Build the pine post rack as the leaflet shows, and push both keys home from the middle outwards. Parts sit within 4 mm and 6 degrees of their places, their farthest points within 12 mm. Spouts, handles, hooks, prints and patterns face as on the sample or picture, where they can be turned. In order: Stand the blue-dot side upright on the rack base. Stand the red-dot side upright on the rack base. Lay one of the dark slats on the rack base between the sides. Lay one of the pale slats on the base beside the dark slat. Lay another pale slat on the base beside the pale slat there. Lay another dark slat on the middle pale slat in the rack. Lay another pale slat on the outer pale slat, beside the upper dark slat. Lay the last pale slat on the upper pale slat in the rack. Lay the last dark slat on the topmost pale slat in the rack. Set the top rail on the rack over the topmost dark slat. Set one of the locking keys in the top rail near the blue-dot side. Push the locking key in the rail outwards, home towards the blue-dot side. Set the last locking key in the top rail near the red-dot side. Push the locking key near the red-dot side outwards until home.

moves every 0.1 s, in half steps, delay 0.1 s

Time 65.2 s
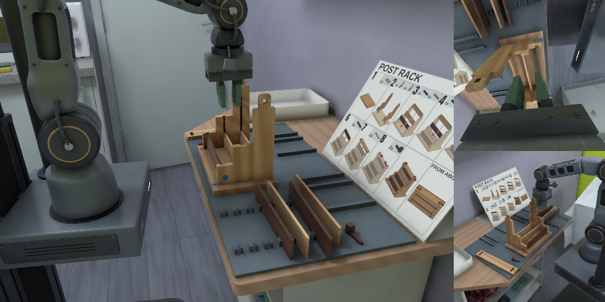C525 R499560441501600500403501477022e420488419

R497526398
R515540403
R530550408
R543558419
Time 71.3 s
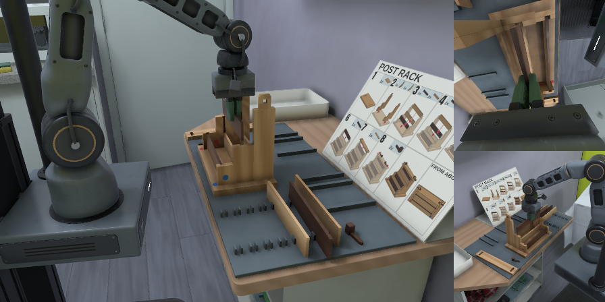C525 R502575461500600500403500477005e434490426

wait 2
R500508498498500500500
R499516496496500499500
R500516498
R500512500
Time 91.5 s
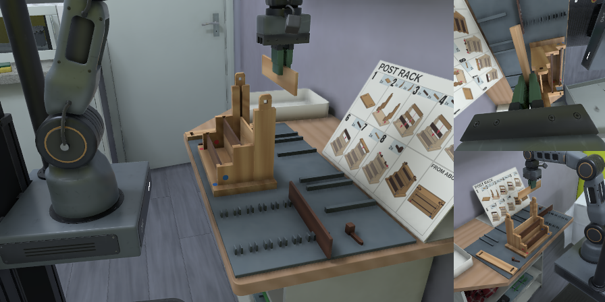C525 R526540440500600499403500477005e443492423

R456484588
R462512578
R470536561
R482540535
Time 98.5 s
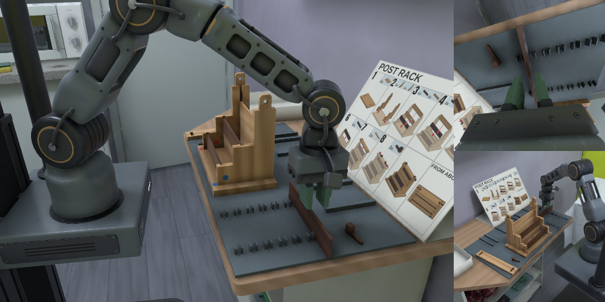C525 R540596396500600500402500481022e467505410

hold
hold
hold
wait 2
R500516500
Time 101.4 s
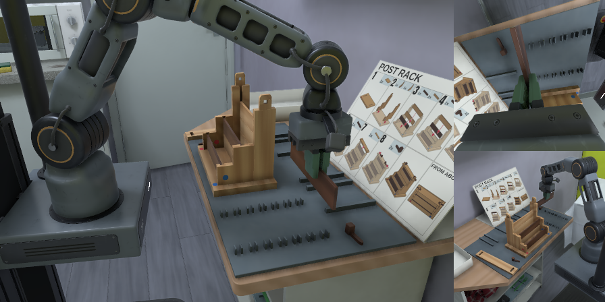C525 R539576397501600500402501481005e460500411

R485404539
R482410550
R478416561
R475424570500498500500
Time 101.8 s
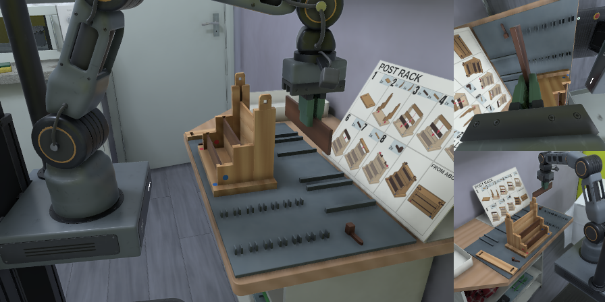C525 R536554405501600500402501480005e452495415

R470434578
R469442582
R467452589
R466462593502498501500
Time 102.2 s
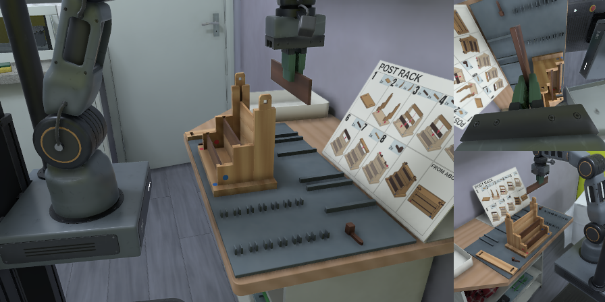C525 R529539422501600499402501479005e445492419

R465472598
R466482600
R466498600
R465514598500498500500
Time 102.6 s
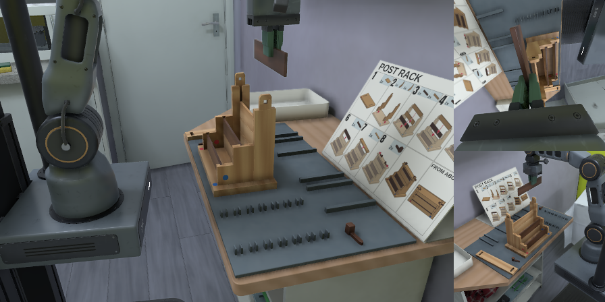C525 R521532443501600500402501478005e440491424

R469536582
R478552561
R489550536
R495538514
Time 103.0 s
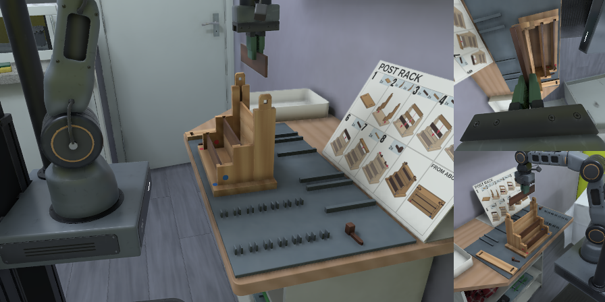C525 R515539461501600499403501477005e438491427

R499520502
R502508500
hold
hold
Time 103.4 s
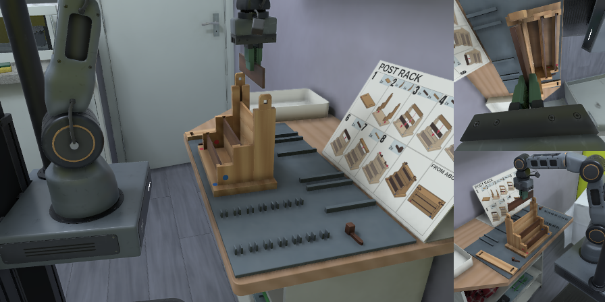C525 R514545463501600500403501477005e438491427

R500500498
hold
R500500500
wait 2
R500506500
R500512498
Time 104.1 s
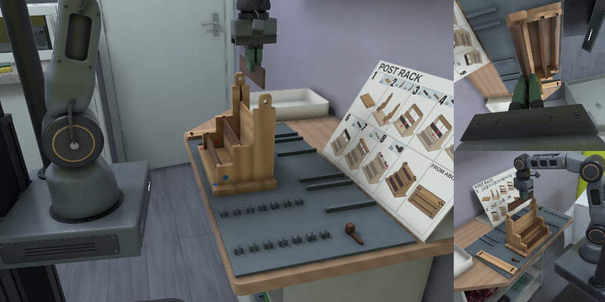C525 R514545463501600500403501477005e438491427

R501514498
R502512500
R500508500
hold
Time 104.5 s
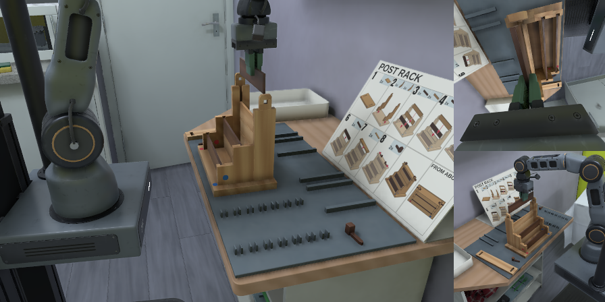C525 R514548463501600500403501477005e438491427

hold
hold
R500518500
R500538500
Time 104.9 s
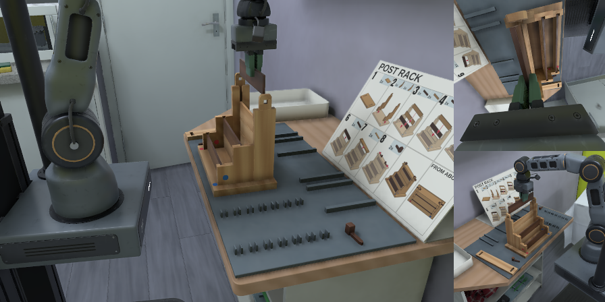C525 R514548463501600500403501477005e438491427

R500546500
R500546500
R500552500
R500554500
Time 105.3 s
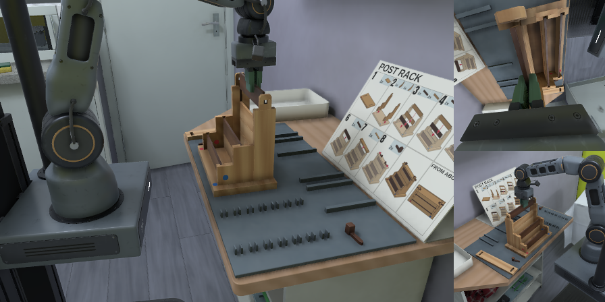C525 R514559463501600500403501477005e439491428

R500542500
R500526500
R500512500
hold
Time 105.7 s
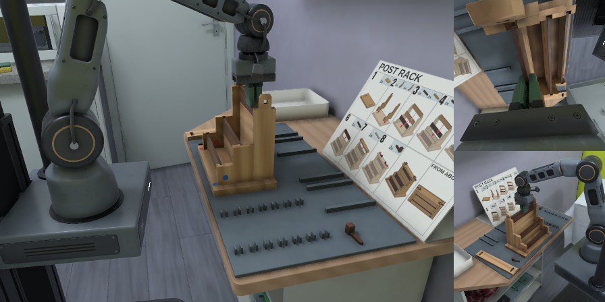C525 R514567463501600500403501477005e441492429

hold
R500502500500500500517
hold
hold
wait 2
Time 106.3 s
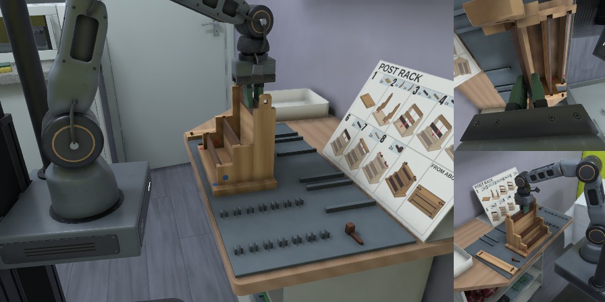C525 R514567463501600500403501477017e441492429

hold
hold
hold
R500474500500500500540
R496450501500498500540
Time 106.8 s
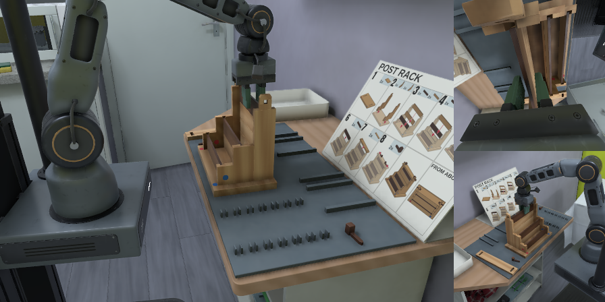C525 R514567463501600500403500477022e441492429

R475446508500484500540
R453454518500470500540
R432476534500460500540
R421500545500456500534
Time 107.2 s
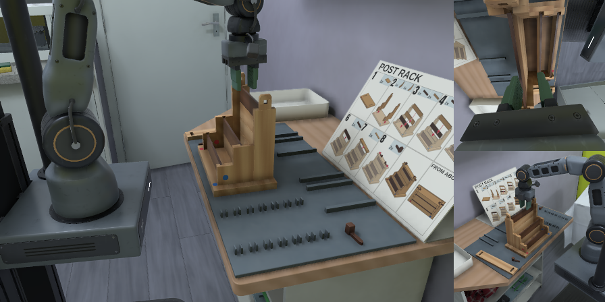C525 R507556466501600500407501462034e435490427

R421520553500454500500
R424530559500452502500
R434540566500452502500
R445546574500452500500
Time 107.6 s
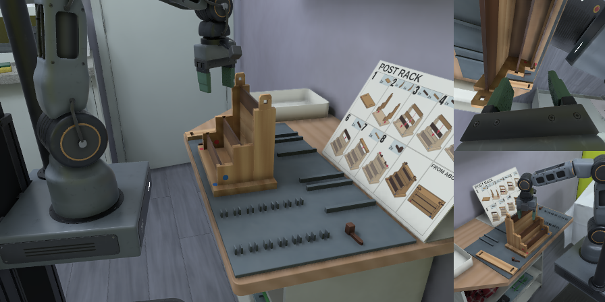C525 R490561478501600500427501432064e428489425

R458552577500454500500
R471556580500454502500
R484558583500452502500
R495560584500452502500
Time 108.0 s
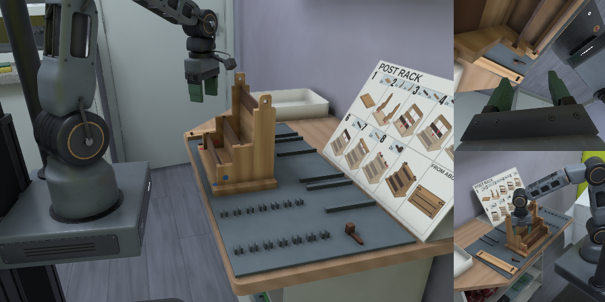C525 R481572495501600500456500410064e431490433

R509562582500452500500
R520562579502454500500
R528564577502454501500
R535562574502452500500
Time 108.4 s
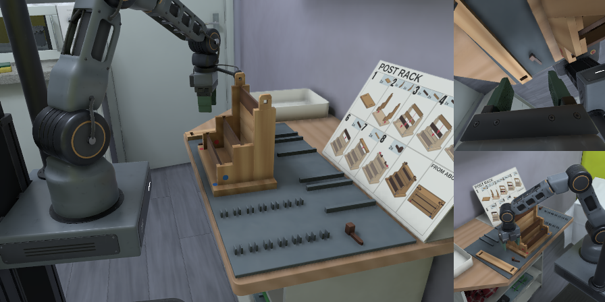C525 R483585513500600500491500400064e440497448

R543564570502452500500
R544562561500456500500
R535556541500468500500
R519544520502482500500
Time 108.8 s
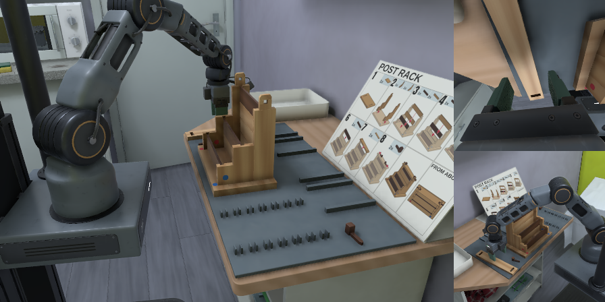C525 R491598527500600499525499403064e449509464

R510526508502492500500
R505512503
hold
R502502500
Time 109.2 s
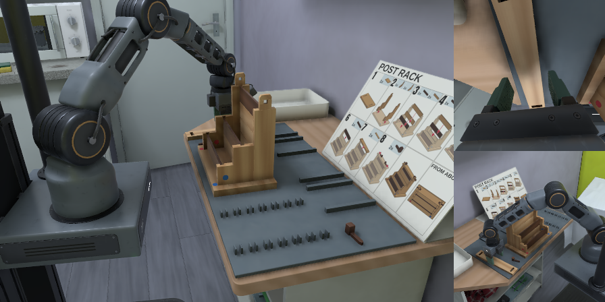C525 R493603529500600500531500405064e452514467

R502500500500498500500
hold
hold
R500500500
hold
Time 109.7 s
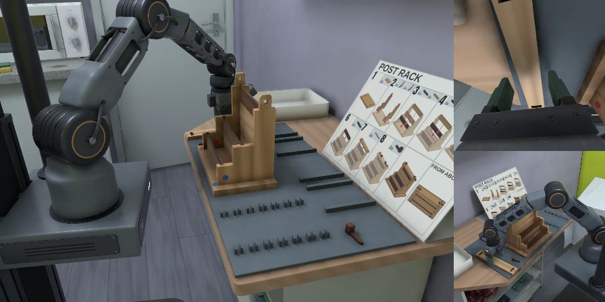C525 R493603529500600500532500405064e452514467

hold
R500516500
R502532500
R502536500500502500500
R502530500
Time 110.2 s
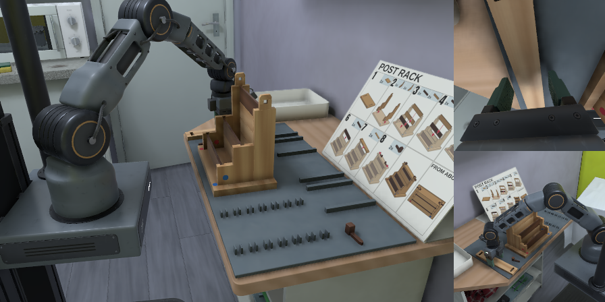C525 R494608529500600500531500405064e453516468

R500516500
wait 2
R500500500500500500460
R500500500500500500460
R500500500500500500460
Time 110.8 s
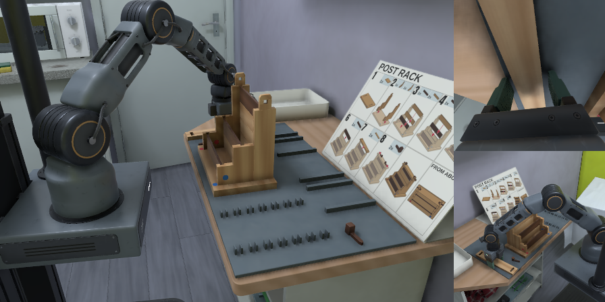C525 R494611529500600500531500405064e453518470

hold
R500500500500500500460
R500498500500500500460
R500498500500500500460
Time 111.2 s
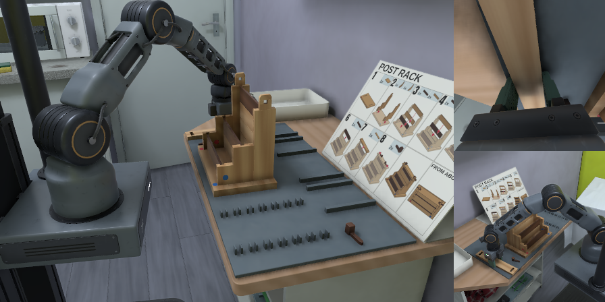C525 R494611529500600500531500405044e453518470

R500498500500500500490
R500500500500500500490
R500500500500500500490
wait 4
R500472498
R500440498
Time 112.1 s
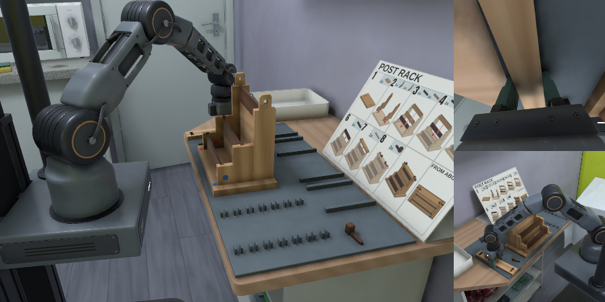C525 R494611529500600500531500405043e453518470

R500416500500498500500
R502402500500494500500
R501392496500480500500
R502392491500466500500
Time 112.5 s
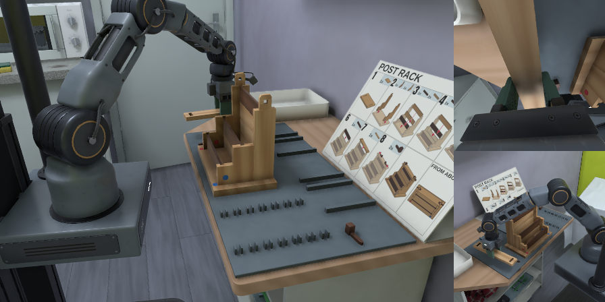C525 R494591529500600500535500406043e450511465

R506394482500458500500
R509398471500454500500
R512404460500452500500
R516410449498452500500
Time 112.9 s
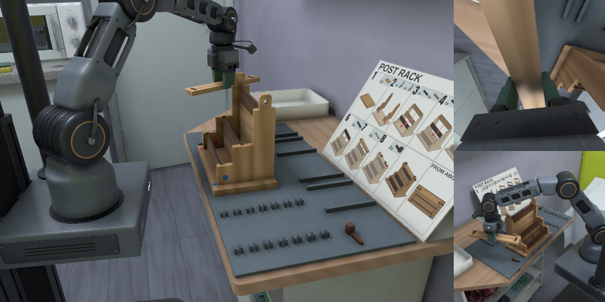C525 R495568524500600501564500423043e447504457

R521418435498452500500
R522428426500452500500
R526438417500452500500
R529450410500452500500
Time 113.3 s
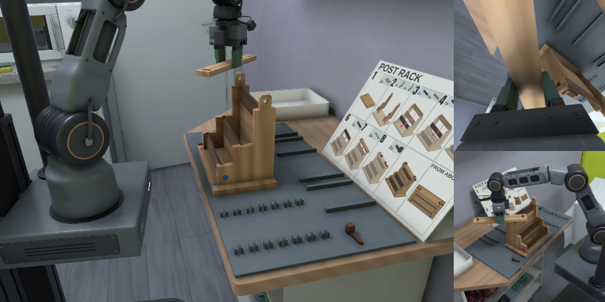C525 R500550509500600501588500452043e444498447

R531464403498452500500
R530474399498452499500
R532486399500452498500
R532498399500452500500
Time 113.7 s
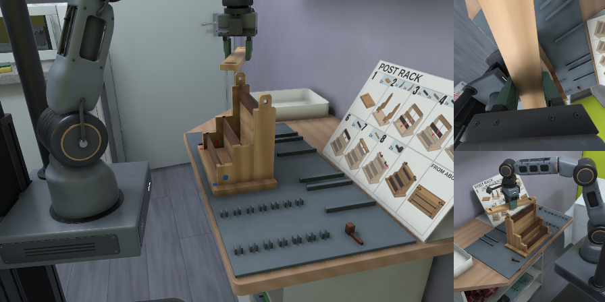C525 R506543487500600500599500487043e441493436

R530518408498454500500
R524534424498458500500
R515536455500472498500
R508530482500488498500
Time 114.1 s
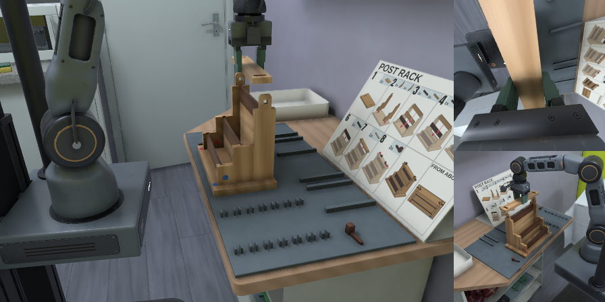C525 R512548469500600500598500520043e439491429

R501518496498496500500
R500510498
hold
hold
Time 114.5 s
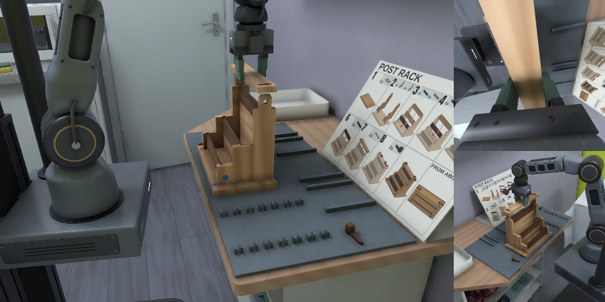C525 R513551468500600500597500523043e439491429

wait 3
R502502500504500501500
R504504499506500500500
R501508498504500501500
R500510498
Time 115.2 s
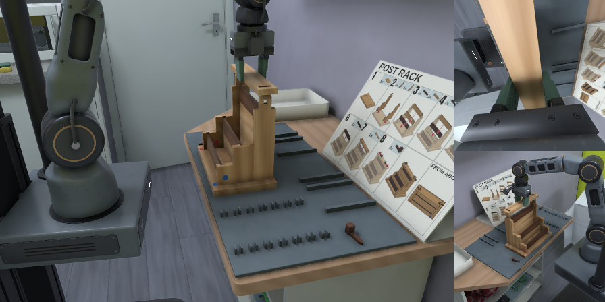C525 R513552468500600502597500523043e439491429

R500506500
hold
hold
R500500502
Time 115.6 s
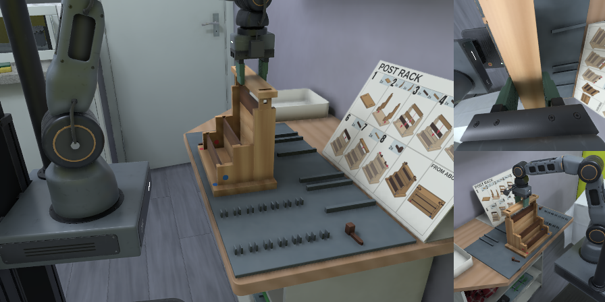C525 R513553467499600502597500523043e439491429

R499500504
R499502504
R499504504500500500500
R499506502498500499500
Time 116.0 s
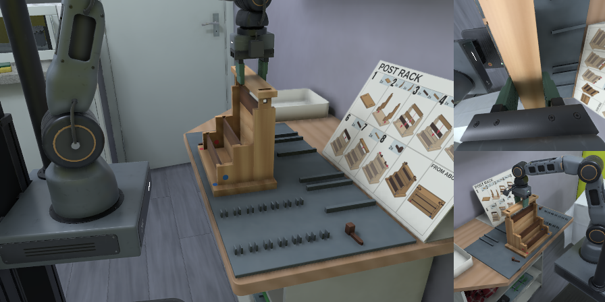C525 R513553468500600502597500523043e439491429

R500508500498500499500
hold
R500502500500500500500
hold
